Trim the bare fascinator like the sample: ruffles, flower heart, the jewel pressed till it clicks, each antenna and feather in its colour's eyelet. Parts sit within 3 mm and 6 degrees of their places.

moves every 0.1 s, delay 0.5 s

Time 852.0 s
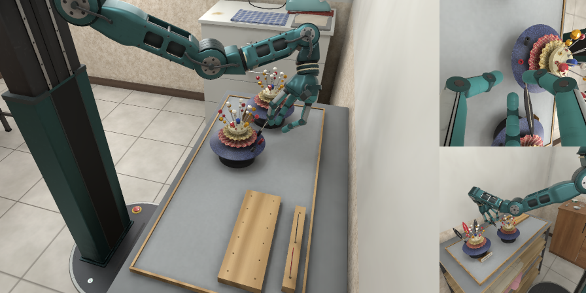C539 R542633440453586483433477571033t500476652i521512653m479512653e493591458

R497485445498509488500
R495488444498508488500
R494492443499508488500
R493497444499508489500
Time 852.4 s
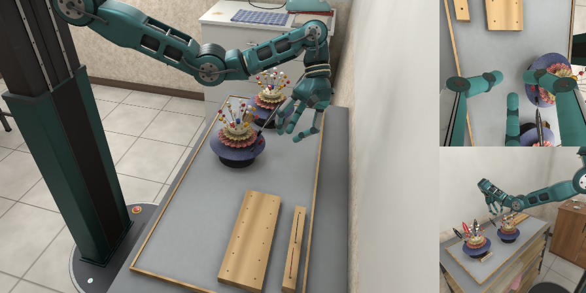C539 R545625419462592486437486577033t500475652i521512653m479512653e493590446

R493502444499507490500
R492507444498506491500
R492513445499506492500
R491518447499505493500
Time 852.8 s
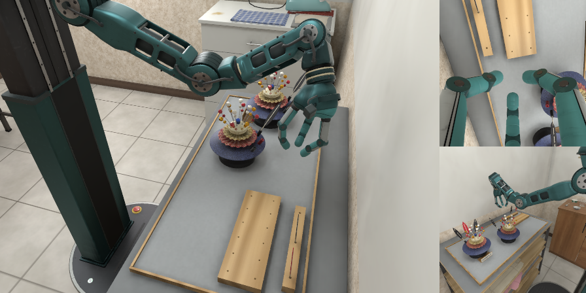C539 R544618396477596487445498584033t500475652i521512653m479512653e490591434

R491523450499503495500
R491528452499502496500
R492532456499502497500
R492535461
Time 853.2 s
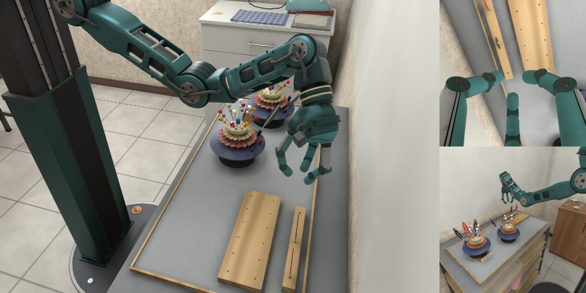C539 R541618373490599487455507589033t500475652i521512653m479512653e486591421

R495534474
R498531485499500499500
R500524493
R500519497
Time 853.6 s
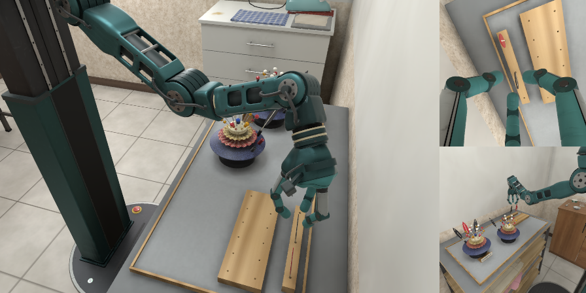C539 R538627352496599487460510591033t500475652i521512653m479512653e480590411

R500511499
R501504500
hold
hold
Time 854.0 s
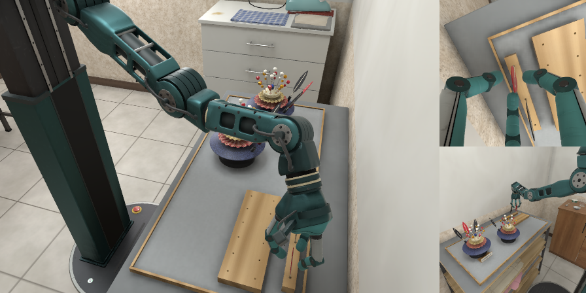C539 R535641340498599487462511592033t500475652i521512653m479512653e478586405

Rt500503500i497498500m503498500
Rt500505500i495497500m505497500
Rt500505500
Rt500505500i495497500m505497500
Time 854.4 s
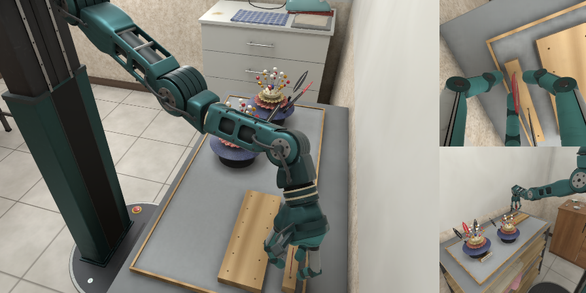C539 R535646339498599486462512592033t500475652i521512653m479512653e479585404

Rt500505500i495497500m505497500
Rt500505500i495497500m505497500
Rt500505500i495497500m505497500
Rt500505500i495497500m505497500
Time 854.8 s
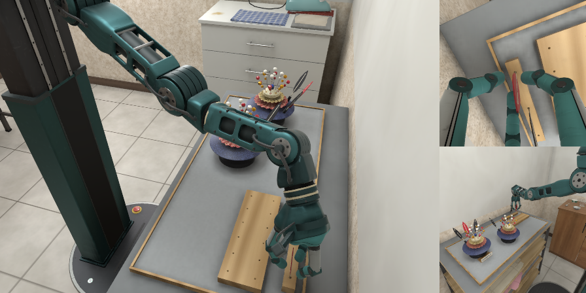C539 R536646339498599486462512592025t500479653i518510653m482510653e479585404

Rt500505500i495497500m505497500
Rt500505500i495497500m505497500
Rt500506500i499499499m502499499
Rt500503499i496498498m503498498
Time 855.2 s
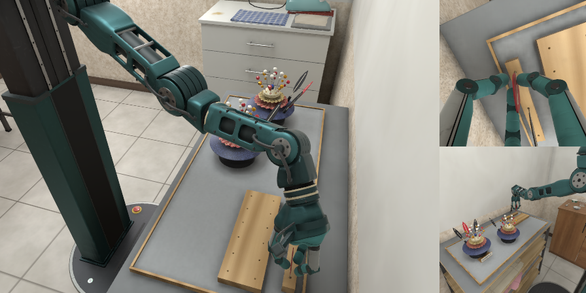C539 R536646339498599486462512592013t500485653i513507653m488507653e479585404

Rt500505497i491495495m508495495
Rt500508494i485492491m513493492
Rt500510494i483490490m515491491
hold
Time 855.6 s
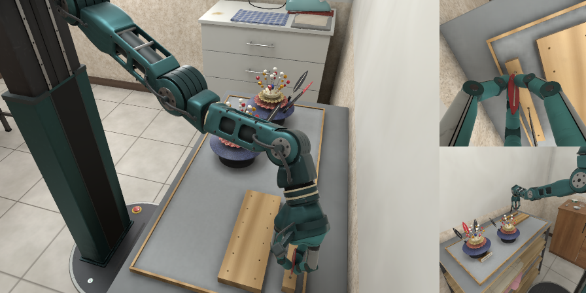C539 R536646339498599486462512592004t500490653i510505654m492505654e479585404

hold
hold
Rm512493492
hold
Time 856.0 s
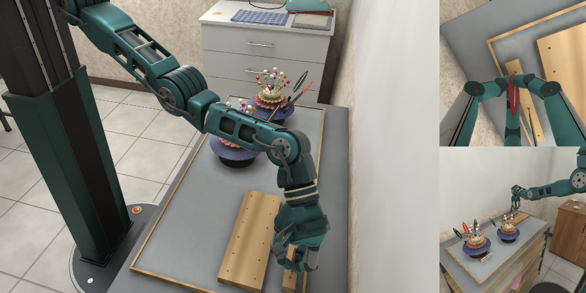C539 R536646339498599486462512592000t500492652i509505653m493504652e479585404

hold
hold
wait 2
R500498500
R500489500
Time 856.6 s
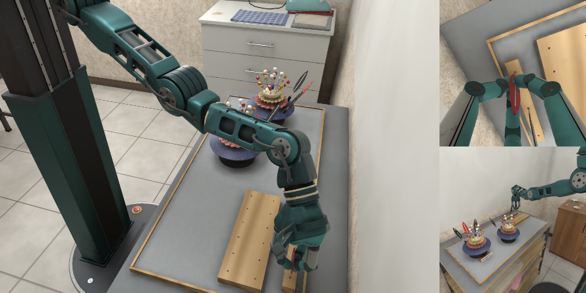C539 R536646339498599486462512592000t500494651i509505654m495503652e479585404

R499479502
R500470509501501502500
R500468518501502505500
R502468532502503509500
R503473545502504512500
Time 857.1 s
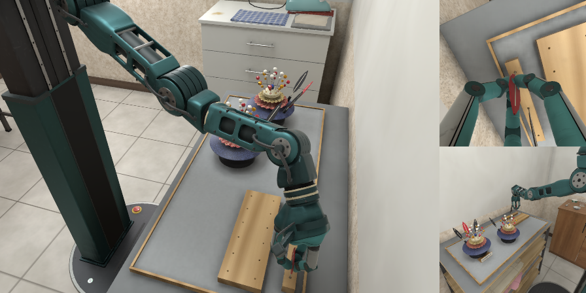C539 R536646339498599486462512592000t500494651i509505654m495503652e479585404

R505478554503504514500
R505483557503505514500
R504486558503505513500
R504489558503504512500
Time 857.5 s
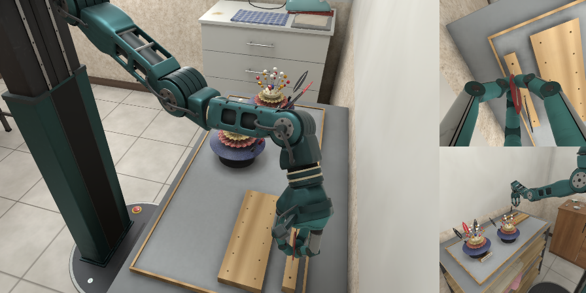C539 R535635342496599487462510592000t500494651i509505654m495503652e479586406

R504492558503504511500
R504494559502504510500
R504497559502503509500
R504499559502502508500
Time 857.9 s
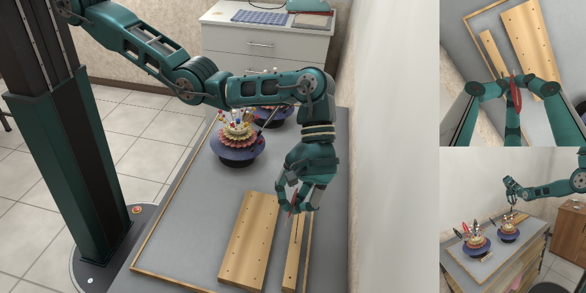C539 R537626362478597491467501594000t500494651i509505654m495503652e487583415

R504500559502502507500
R503502558501502505500
R503505557501502504500
R502507556501502503500
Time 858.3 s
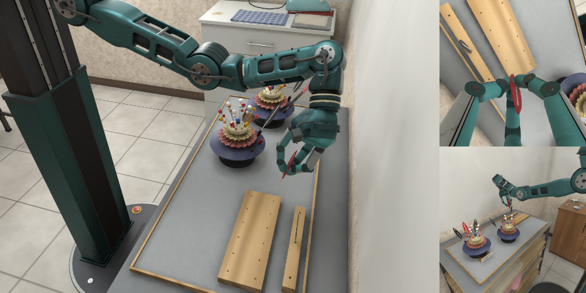C539 R538622386463593496473493596000t500494651i509505654m495503652e493580427

R502507550501501502500
R501509541
R499510527501500501500
R497509515
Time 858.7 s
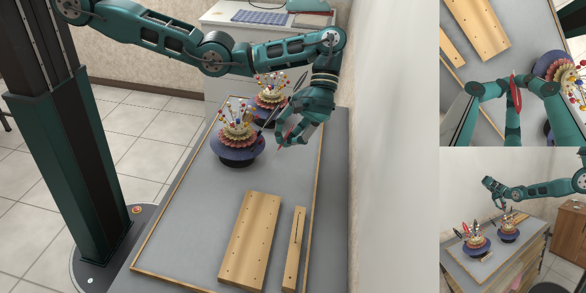C539 R539622410455589499476489597000t500494651i509505654m495503652e497579440

R498505506
hold
hold
hold
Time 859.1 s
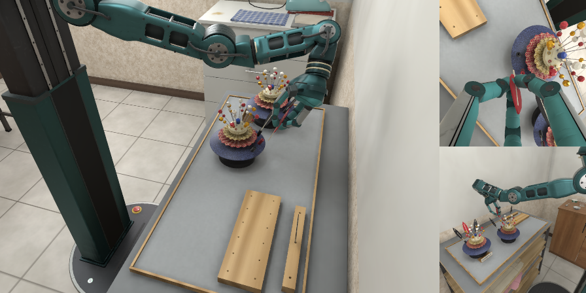C539 R540625431452588500478488597000t500494651i509505654m495503652e498578451

R499502501501500502500
R498504502502500504500
R497504502501500504500
R497504501
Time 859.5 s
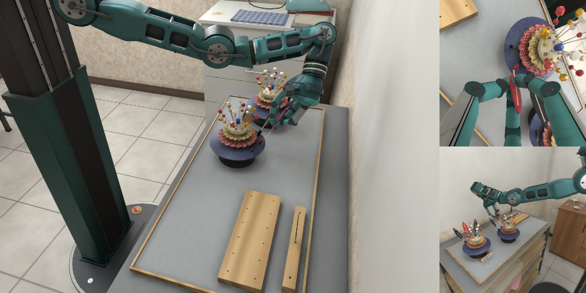C539 R540628435451587501478487597000t500494651i509505654m495503652e498580453

R498503501
R498503501
R498503501
R498503500
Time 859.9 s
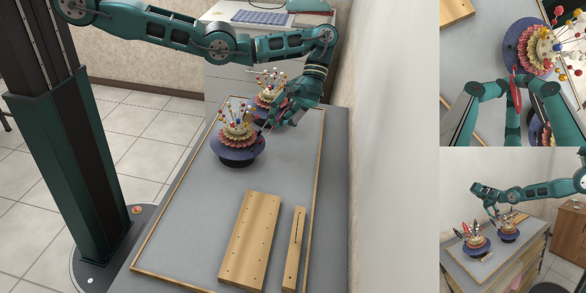C539 R539629436448586502479485596000t500494651i509505654m495503652e499578453

R499502500
hold
hold
hold
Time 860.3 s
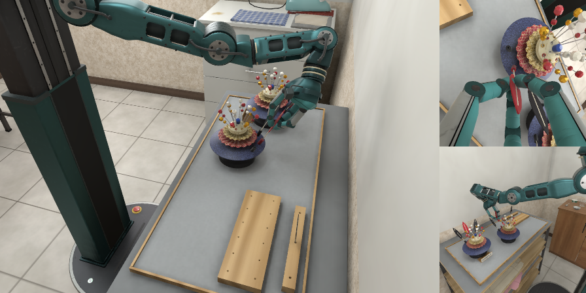C539 R538630436448585502479485597000t500494651i509505654m495503652e499578453

R497504501
R495507501
R495508501
R498505500
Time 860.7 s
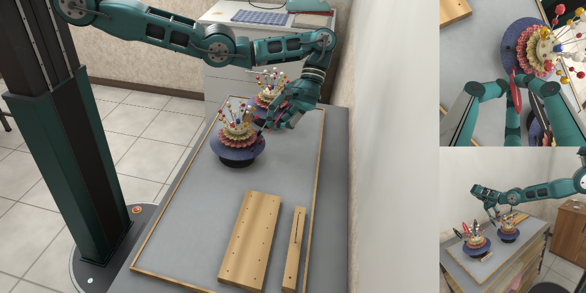C539 R538631436448585502479485597000t500494651i509505654m495503652e498579453

R503505499
R506506498
Rt500503497i488493492m507496495
Rt500496500i497498496m498501499
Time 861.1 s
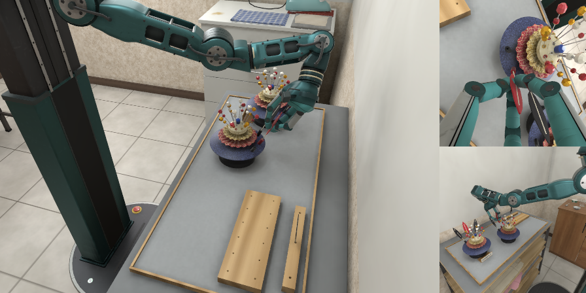C539 R537632437448585502479485597000t500494651i509505654m496503652e497582453

R501501500t500491502i504502499m491505501
Rt500491502i504502499m491505501
Rt500492502i504502500m491505502
Rt500497500m496502501
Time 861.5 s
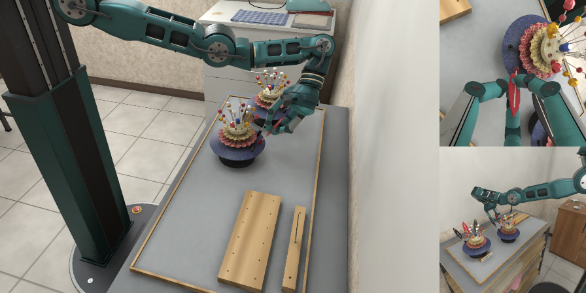C539 R538634436447585502479485597000t500494651i509505654m496502651e498579453

hold
Rt500498500i502501500m498501500
R501500500t500492500i507504500m493504500
hold
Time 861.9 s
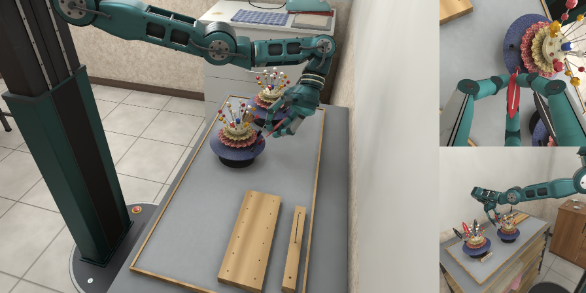C539 R538635436448585502479485597012t500485653i512507652m488507652e499578453

R502500499501501499500
R501501498
R499500490
R496499480
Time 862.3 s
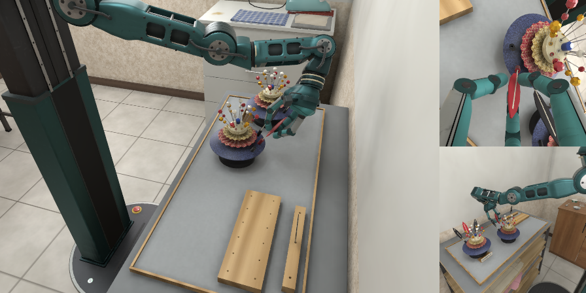C539 R538635436448585502479485597019t500482653i515509652m485509653e499578453

R495498466500500499500
R495498456500500497500
R501499449499500493500
R507501447499500489500
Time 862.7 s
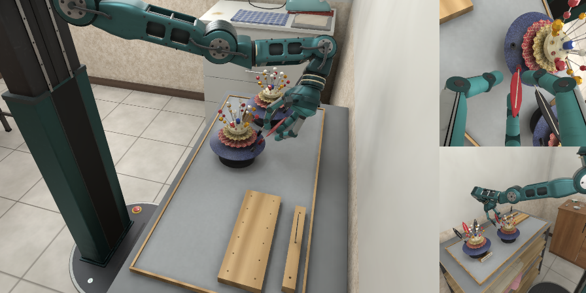C539 R539635436448586503479484597032t500476652i521512652m479512653e499577452

R513503448499500485500
R517505449499500483500
R518508450499500481500
R517510450499501481500
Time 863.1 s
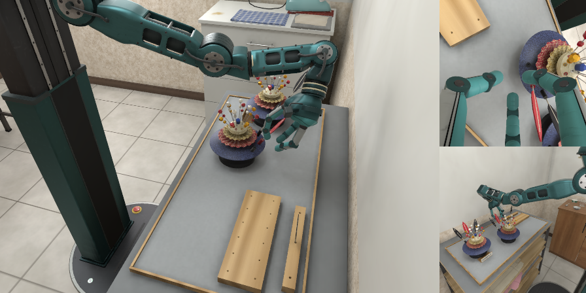C539 R537634421451587503479485597032t500476652i521512652m479512653e497582446

R512513450499501482500
R508514449499501484500
R499516449499500487500
R491515452499500490500
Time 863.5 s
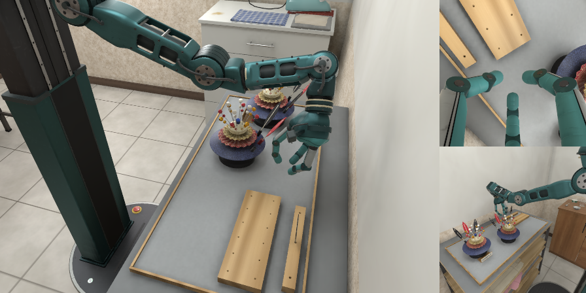C539 R543636400470595502477491597032t500476652i521512652m479512653e493586434

R487512460
R487508468
R491504477500500499500
R494503483
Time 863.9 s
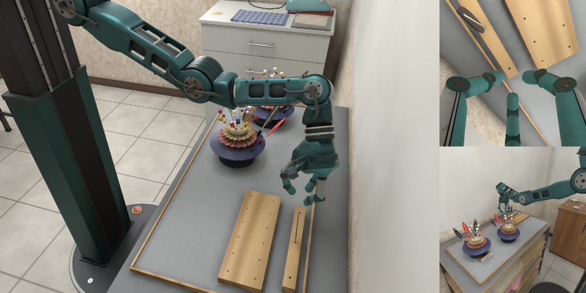C539 R548641379493600501477497597032t500476652i521512652m479512653e488588424

R497501491
R499500497
hold
hold
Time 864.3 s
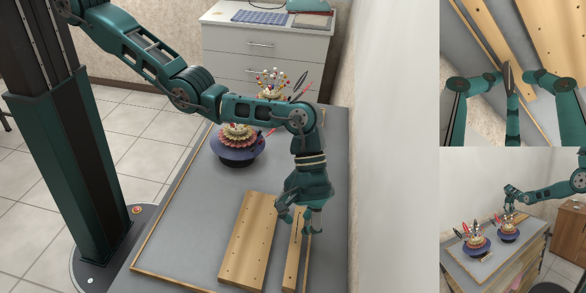C539 R543646363500600501476499597032t500476652i521512652m479512653e483590415

R500500500t500503500i498499500m503498500
Rt500505500i496498500m505497500
Rt500505500
R500500499t500505500i496498500m505497500
Rt500505500i496498500m505497500
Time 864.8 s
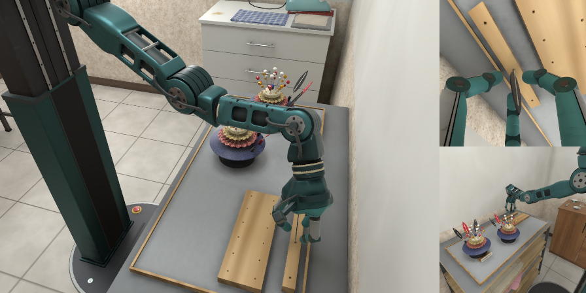C539 R542646360501600501476499597032t500476652i521512652m479512653e482589412

Rt500505500i496498500m505497500
Rt500505500i496498500m505497500
Rt500505500i496497500m505497500
Rt500505500i496497500m505497500
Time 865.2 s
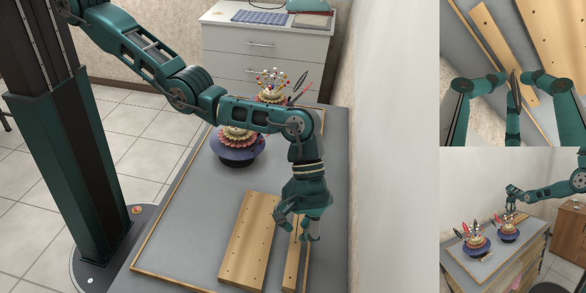C539 R542646360500600501476499597023t500481652i518510652m483510653e482588412

Rt500505500i495497500m505497499
Rt500505500i495497500m505497499
R500499500i499499499m503499499
R500492500t500504497i494497496m506496496
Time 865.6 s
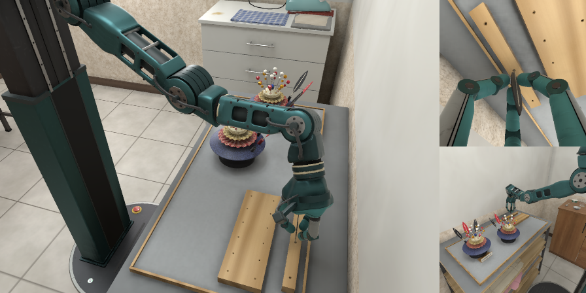C539 R542646360500600501476499597011t500487652i513508653m489506653e482588412

R499483500t500508495i489494493m512493493
R498476502t500510493i486492491m515492490
R497475506500500501500
R495478518500501501500
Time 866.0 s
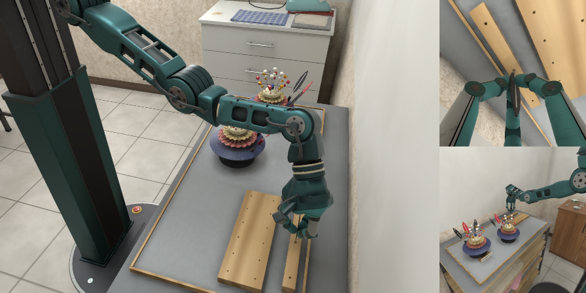C539 R542646360501600501476499597003t500492653i510506654m492504653e482588412

R494482531501502502500
R492489542502504503500t500508496m511494493
R492493546503505504500
R493498540503506505500
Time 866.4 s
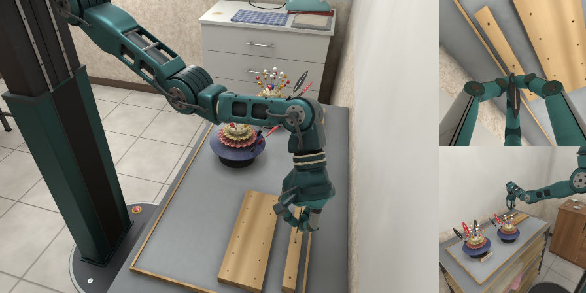C539 R542639360501600501477500597000t500493652i509505652m494503652e482589412

R495499529503505504500
R498500515502503503500
hold
hold
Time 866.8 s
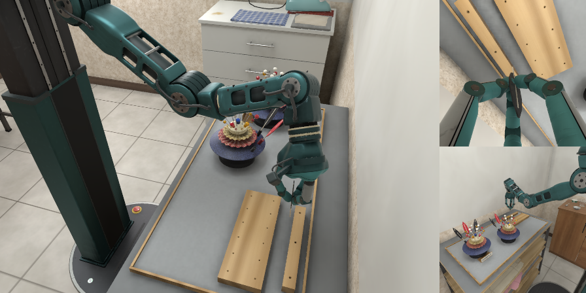C539 R539633373498600502480498598000t500494651i509505652m496502651e482594418

R500500500
hold
hold
Re499498501
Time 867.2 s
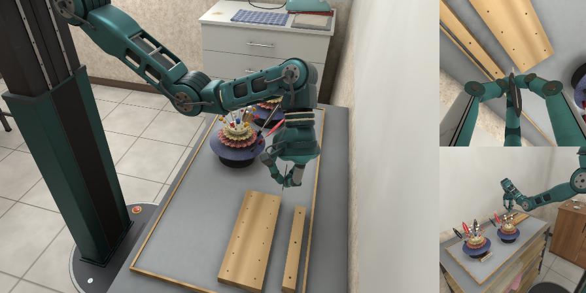C539 R537632384494600505486494599000t500494651i509505652m496502651e482598424

R500501500e498495501
Re497493501
Re496491502
Re496489502
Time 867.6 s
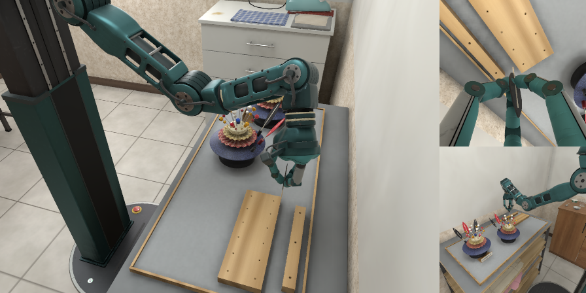C539 R537632384493600505486494599000t500494651i509505652m496502651e483597424

Re496487502
Re496486502
Re496485502
Re496484502
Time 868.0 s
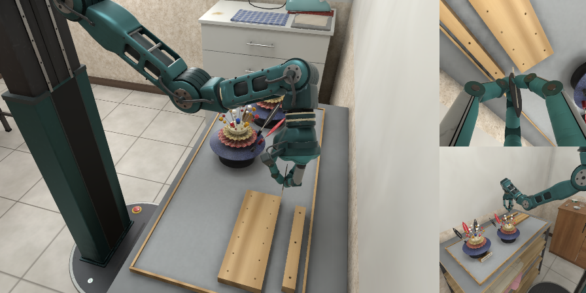C539 R537632384493600505486494599000t500494651i509505652m496502651e482595424

Re496483502
Ri486492491m511495493e497482501
Rm511495493e497482501
Rm511495493e497483501
